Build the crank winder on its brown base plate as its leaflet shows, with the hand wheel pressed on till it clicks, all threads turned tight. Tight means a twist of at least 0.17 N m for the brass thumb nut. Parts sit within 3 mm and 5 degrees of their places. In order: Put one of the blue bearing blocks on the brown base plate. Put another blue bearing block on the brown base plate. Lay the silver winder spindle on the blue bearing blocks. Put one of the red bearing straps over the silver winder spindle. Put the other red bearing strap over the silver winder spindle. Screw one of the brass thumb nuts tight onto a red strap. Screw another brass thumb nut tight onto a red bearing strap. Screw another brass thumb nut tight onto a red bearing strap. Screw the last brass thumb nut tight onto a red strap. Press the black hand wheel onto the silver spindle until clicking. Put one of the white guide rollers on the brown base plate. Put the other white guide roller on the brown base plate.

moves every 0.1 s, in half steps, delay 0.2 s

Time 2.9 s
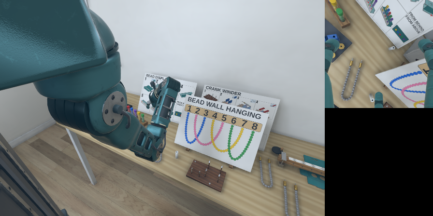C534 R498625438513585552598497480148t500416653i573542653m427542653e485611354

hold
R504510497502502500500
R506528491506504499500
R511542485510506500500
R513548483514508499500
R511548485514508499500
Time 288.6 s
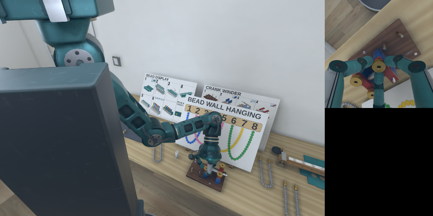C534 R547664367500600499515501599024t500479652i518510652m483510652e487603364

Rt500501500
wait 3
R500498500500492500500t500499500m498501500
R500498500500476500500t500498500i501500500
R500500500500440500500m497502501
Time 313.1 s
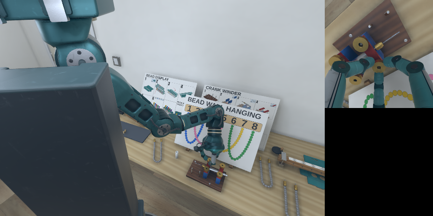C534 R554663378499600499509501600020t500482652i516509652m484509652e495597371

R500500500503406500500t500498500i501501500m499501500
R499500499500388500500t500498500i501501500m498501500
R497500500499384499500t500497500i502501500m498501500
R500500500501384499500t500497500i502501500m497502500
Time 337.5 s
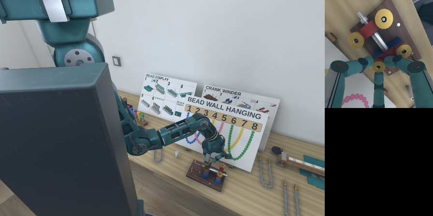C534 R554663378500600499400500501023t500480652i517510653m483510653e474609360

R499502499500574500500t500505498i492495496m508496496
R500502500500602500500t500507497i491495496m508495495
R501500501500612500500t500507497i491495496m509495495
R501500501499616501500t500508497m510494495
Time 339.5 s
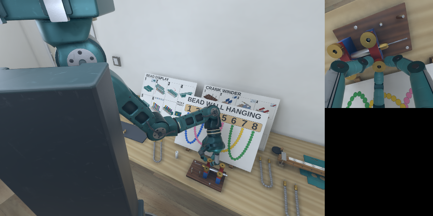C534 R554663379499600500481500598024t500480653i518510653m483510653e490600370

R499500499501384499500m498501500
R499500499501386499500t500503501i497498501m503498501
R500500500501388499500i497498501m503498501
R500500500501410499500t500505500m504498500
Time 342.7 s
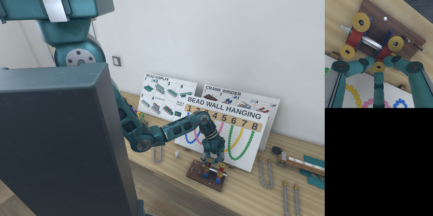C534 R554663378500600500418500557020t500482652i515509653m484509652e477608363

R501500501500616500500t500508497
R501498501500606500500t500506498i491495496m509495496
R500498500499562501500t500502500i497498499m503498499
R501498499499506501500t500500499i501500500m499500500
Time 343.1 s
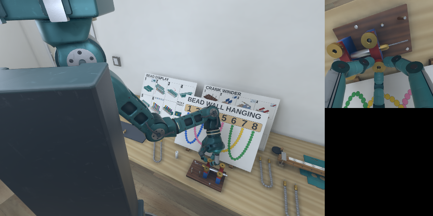C534 R554664378500600500487500599020t500482652i516509653m484509652e489601369

R500500500501446501500t500499500i501501500m499501500
R499500501503406500500t500498499i501501499m498501499
R499500501500388500500t500498500i501501500m498501500
R500500500499384499500t500497500i502501500m497502500
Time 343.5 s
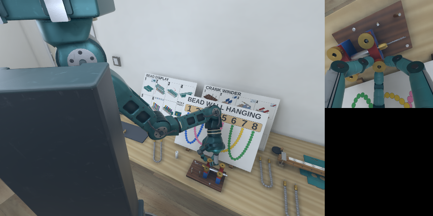C534 R554663378499600500479500598023t500480652i518510653m483510653e492599370

R500500500501384499500t500498500i502501500
R499500499501386499500t500502500i497498499m502499500
R499500499501388499500t500504500i495497499m504498500
R500500497501394499500i495497500
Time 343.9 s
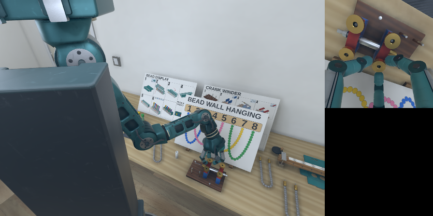C534 R554663379499600499413499550029t500477652i519511653m480512652e479607364

R501500499501438499500t500499500i500500501m504498500
R501500499501492499500t500501499i498499499m501499499
R500502500500548500500t500504498i494497496m506497497
R500502500500586500500t500508497i490494494m510494495
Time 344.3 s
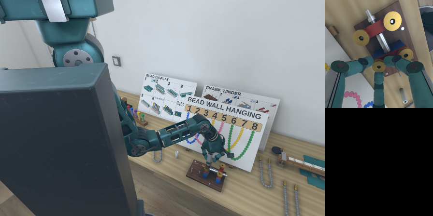C534 R554663378500600499400500495023t500480652i517510653m483510653e473609359

R501500501500608500500t500507498i492495496m509495496
R501500501500614500500i491495496m509495496
R501500501499616501500t500508497i490494496m510494495
R501500501499618501500i489494495
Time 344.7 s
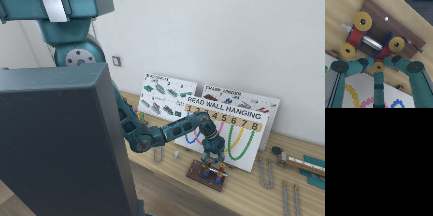C534 R554663378500600500416500554020t500481652i515509652m484509652e476608362

R501498501499618501500
R500498500499614501500
R501498499499580501500
R501498499499536501500
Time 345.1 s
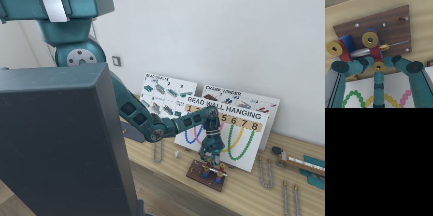C534 R554664379500600501473499596020t500481652i516509652m484509652e488602369

hold
R500498500
Rt500507497i491494495m508495496
R500498500499492501500t500503499i496498499m504498499
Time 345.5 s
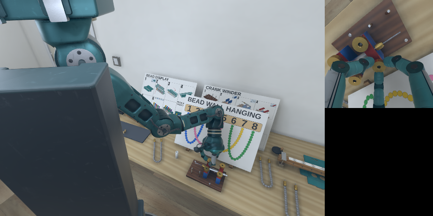C534 R554663378500600500508500600020t500482652i516509653m484509652e495597371

R500498500500482500500t500499500i501500500m500500499
R500500500500450500500m499500500
R500500500500412500500t500498500i501501500m499501500
R497500500500390500500t500498500i501501500m498501500
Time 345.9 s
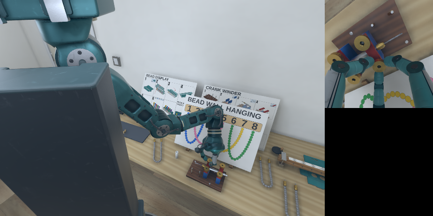C534 R554663378500600500502500600022t500481652i517510653m484510652e494598371

R499500499500386500500t500497500i502501499m497502500
R499500499500386500500m498501500
R499500499501386499500t500502500i497498499m501500500
R499502499501386499500t500505500m503498500
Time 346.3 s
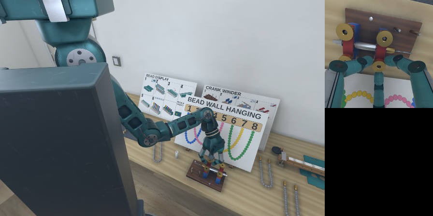C534 R554663379499600499429500570027t500478652i519511653m481511652e482605366

R499500499501390499500i496498500
R501500499501428499500t500500501i499499500m504498500
R501500499501482499500t500502499i498499499m501499499
R500502500500538500500t500514493i483490491m516491491
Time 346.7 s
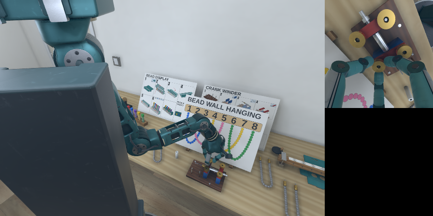C534 R554663379499600499400499506023t500480653i517510652m483510652e474609360

R499502501500580500500t500523488i473484482m527485482
R499500501500604500500
R500500500500614500500t500523487i472484480m528484481
R500500500499618501500t500526485i468482476m529483478
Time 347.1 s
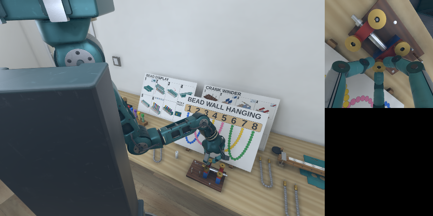C534 R554664378500600500405500531019t500483652i515509652m485509651e474609361

R500500500499618501500t500528482i466480472m532481474
R500500500500616500500
R499498501500618500500t500527483
R501498501499590501500i467481473
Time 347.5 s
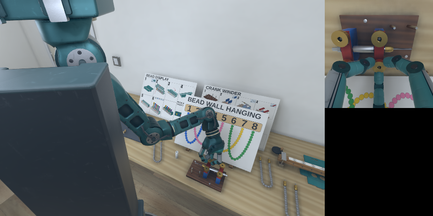C534 R554664378500600500459500591018t500483652i515509651m485509651e485604367

R501498501499544501500
hold
hold
Rt500519490i474485483m525486483
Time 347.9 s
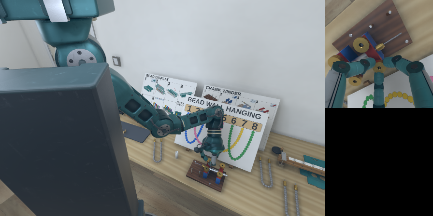C534 R554664378500600499507501600018t500484651i515509651m484509651e494598371

Rt500506497i492495496m508495496
Rt500499500i501500500m499500500
hold
Rt500499499i501500499m498501500
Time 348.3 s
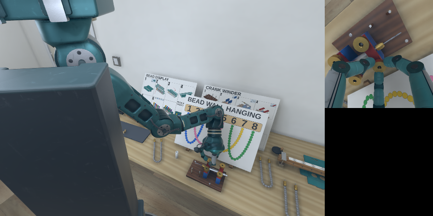C534 R554663378500600500507500600020t500483652i516509652m484509651e495597371

Rt500499499i501500499m498501500
Rt500499499m498501500
Rt500499500
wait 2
R500498500t500499500i501501500m499501500
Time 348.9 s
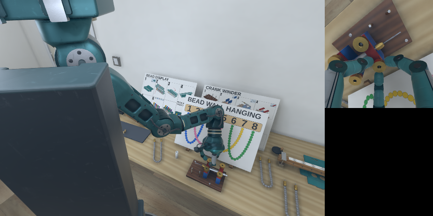C534 R554663378500600500508500600026t500480651i518511651m481511652e495597371

R500494500500502500500t500497500i503502500m498501500
R500478500504506496500t500492501i507504501m494504501
R499464499511514488500t500492501
R497464497521524476500t500494501i505503501
R496470496531534466500m497502500
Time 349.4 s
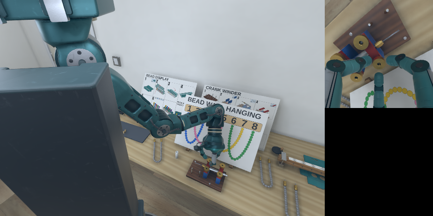C534 R554660379502600502511498599035t500475652i522513652m478513652e494598371

R494474498533540463500t500498500
R496476499535544467500
R499480499535546472500t500499500
R500482500534550477500
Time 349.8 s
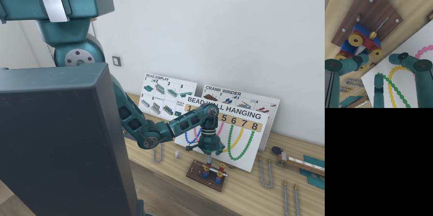C534 R554654378525596516529477593043t500470652i526515653m474515652e483605364

R500482500534550482500
R500480500533552487500
R500480500533552490500
R497482500534552492500
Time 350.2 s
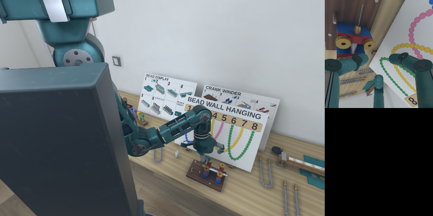C534 R555649379551582526554446565044t500470652i526515653m474515652e474609359

R500482500535550494500
R500482500535550494500
R501482501535552494500
R499482501537552495500
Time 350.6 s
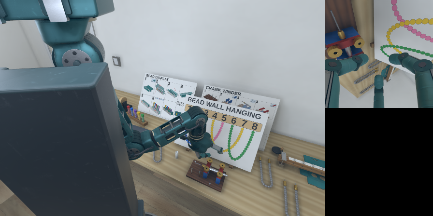C534 R555646379563574523567433531044t500470652i526515653m474515652e469611356

R500482503538550496500
R501482501538548499500
R501480501540548503500
R500480500540548506500
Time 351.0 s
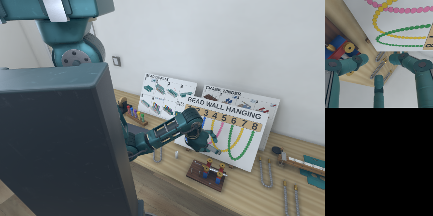C534 R555642379573566516568428487044t500470652i526515653m474515652e463612355

R503480500542546508500
R503480500542544510500
R503478500545544513500
R501476501545542516500
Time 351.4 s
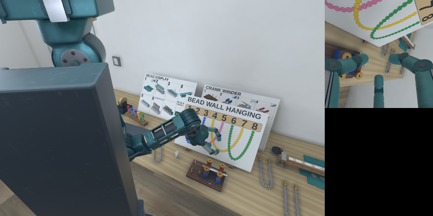C534 R556637379575566508556443440044t500470652i526515653m474515652e461612354

R503474500546538517500
R503474500546536520500
R504474498545534521500
R504476498541528520500
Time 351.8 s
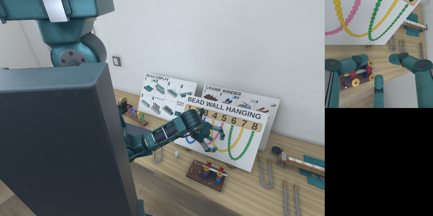C534 R556632379569572509539474412044t500470652i526515653m474515652e462612353

R501484499526516513500
hold
R500500500
R500502500500500500500
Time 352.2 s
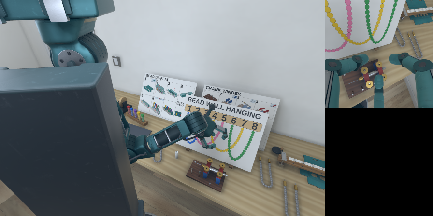C534 R556628379562577516525500403044t500470652i526515653m474515652e464611352

hold
R500500500 B500500505
B500500513
B500500524
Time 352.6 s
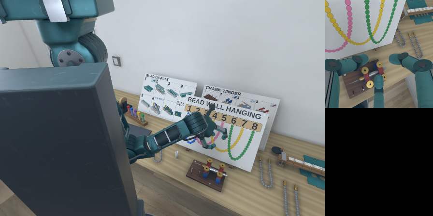C534 R556628379562577516525500403044t500470652i526515653m474515652e464611352

B500500534
B500500543
R499500501 B500500552
B500500559
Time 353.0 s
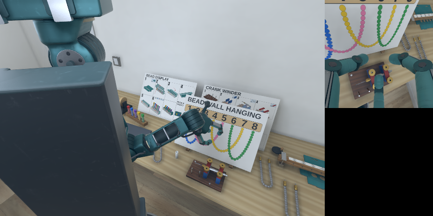C534 R553628385561577520531500405044t500470652i526515653m474515652e463611353

R498500501 B500500565
B500500571
B499500577
B499500580
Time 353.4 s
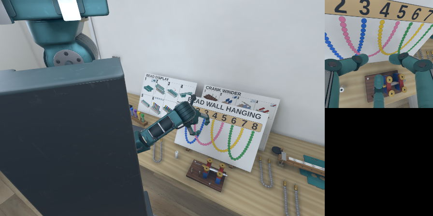C534 R543628402557577530546500411044t500470652i526515653m474515652e459612355

B500500583
R500500500 B500500585
B500500585
B499500583
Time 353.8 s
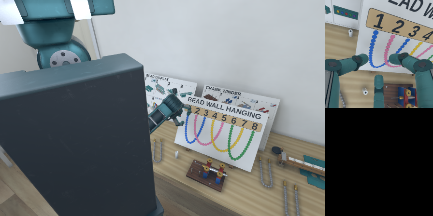C534 R521628423547577544568500426044t500470652i526515653m474515652e454612356

R500498500 B499500582
B499500578
B500500573
B500500568
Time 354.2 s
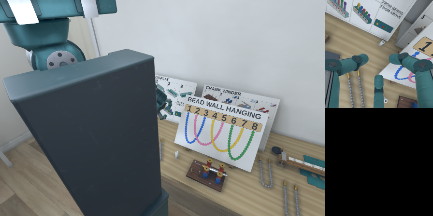C534 R497628438536577554583500445044t500470652i526515653m474515652e448612356

B500500562
B499500554
B499500545
R502500498 B500500537
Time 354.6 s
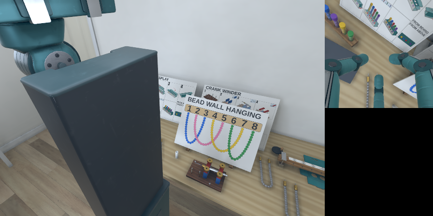C534 R476628445525577559592500462044t500470652i526515653m474515652e443611355

B500500528
B500500517
R502500500 B499500507
B495500501
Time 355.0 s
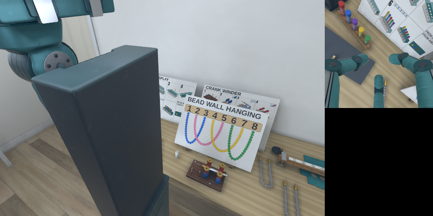C534 R465628447518576562596500471044t500470652i526515653m474515652e441611354

R502500500 B487500500
B477500500
B467500502
B457500502
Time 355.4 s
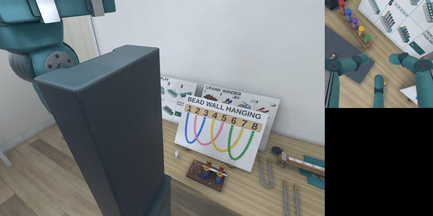C534 R466628446518577562596500471044t500470652i526515653m474515652e443611353

B449500503
B442500502
B436500502
B432500501
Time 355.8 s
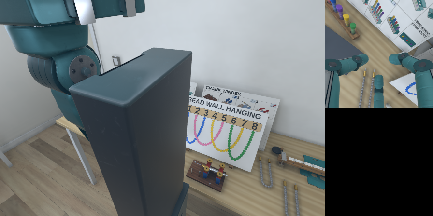C534 R484628437518577562596500472044t500470652i526515653m474515652e457611345

B430500501
B429500500
B430500500
B432500500
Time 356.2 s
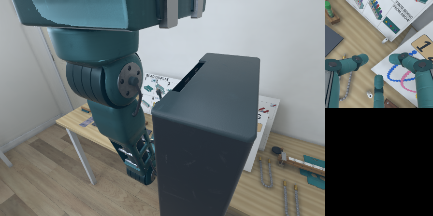C534 R509628423518577562596500472044t500470652i526515653m474515652e482611333

B435500501
B440500501
B447500500
B455500500
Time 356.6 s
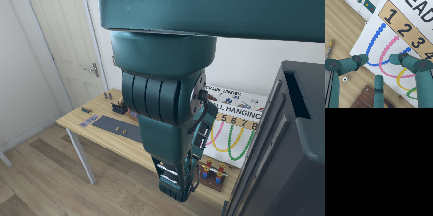C534 R535628410518576562596500472044t500470652i526515653m474515652e508611319

B464500500
B473500500
B483500500
B493500499
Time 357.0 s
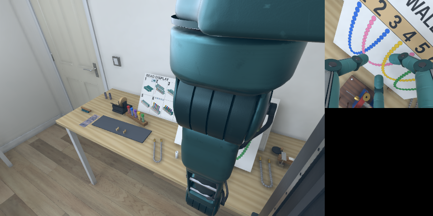C534 R551628402518576562596501472044t500470652i526515653m474515652e525611310

B500500492
B501500480
R498500502 B500500466
B500500455
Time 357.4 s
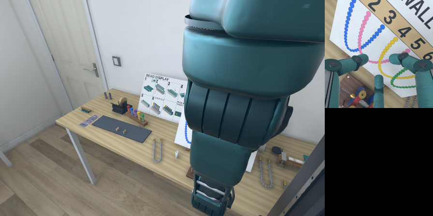C534 R554628401518576562596500471044t500470652i526515653m474515652e529611308

R508500497 B500500446
B500500438
B500500431
B500500424
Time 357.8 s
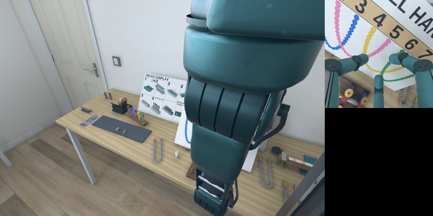C534 R569628398527577559591500458044t500470652i526515653m474515652e532611310

B500500421
B501500419
R502500500500502500500 B501500419
B500500421
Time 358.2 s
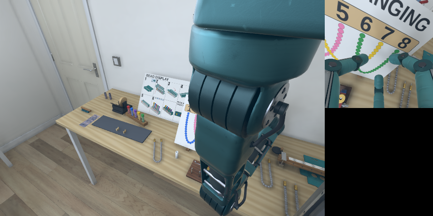C534 R593628389539577551580500440044t500470652i526515653m474515652e537611311

B500500425
B500500431
B500500439
B500500449
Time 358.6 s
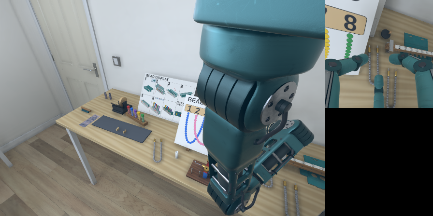C534 R615628374550577541563500423044t500470652i526515653m474515652e542611310

B500500459
R498500501 B500500471
B500500483
R497498502500498500500
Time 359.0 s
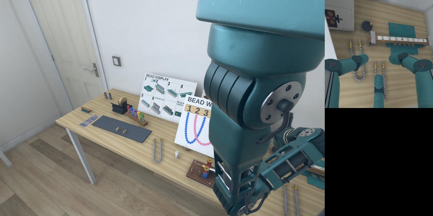C534 R625628363555577534553500415044t500470652i526515653m474515652e546611310

hold
hold
hold
hold
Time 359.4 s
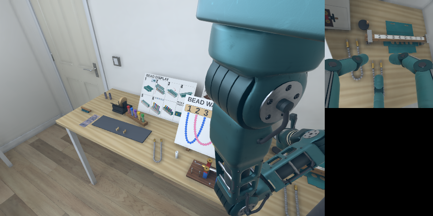C534 R627628361555577533551500414044t500470652i526515653m474515652e547611309

R500502500
R500512500e500512500
R500528500e500528500
R500544500e499540498
R500552500e494544499
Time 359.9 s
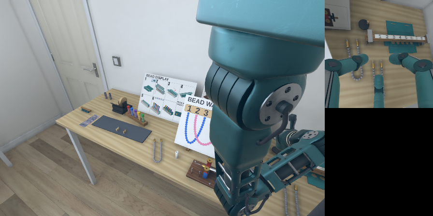C534 R627630361555577533551500414044t500470652i526515653m474515652e547612309

R500552500e496544498
R500544500e499544498
R499542498e500542500
R499538498e500542500
